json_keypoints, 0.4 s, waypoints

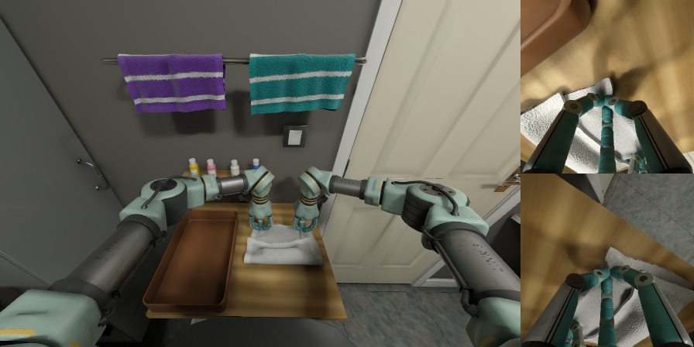R 563 -169 18, 1 1 -100, -100 1 -1, 1, tips 0 -4 147, 9 9 147, -8 4 143. L 570 -1 18, 1 0 -100, 100 -2 1, 1, tips 0 2 146, 5 -6 147, -13 -7 145. Base. Head 0 35. Camera 115 -1 599, 82 0 -58, 0 -100 0
{"right": {"points": [562.2, -169.4, 138.4, 573.4, -168.7, 18.5, 552.5, -168.5, 18.3], "thumb": [0.0, -4.5, 146.9], "index": [8.6, 8.5, 147.4], "middle": [-7.9, 3.9, 143.1]}, "left": {"points": [569.2, -1.0, 137.5, 580.5, -0.9, 17.6, 559.7, -0.4, 17.4], "thumb": [0.0, 2.1, 146.4], "index": [5.3, -6.2, 146.5], "middle": [-13.1, -7.2, 144.6]}, "base": [0.0, 0.0, 0.000], "head": [0.000, 0.610]}

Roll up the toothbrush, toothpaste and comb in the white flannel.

{"right": {"points": [547.8, -169.1, 163.4, 561.2, -168.8, 43.4, 534.6, -168.5, 43.4], "thumb": [0.0, 13.0, 135.9], "index": [-13.2, -7.4, 131.7], "middle": [4.9, -2.5, 135.0]}, "left": {"points": [550.0, -1.0, 162.5, 563.5, -0.8, 42.5, 536.7, -0.5, 42.5], "thumb": [0.0, -14.4, 136.2], "index": [-14.8, 8.9, 131.5], "middle": [3.0, 2.2, 134.4]}, "base": [-0.4, 0.0, 0.000], "head": [-0.002, 0.610]}
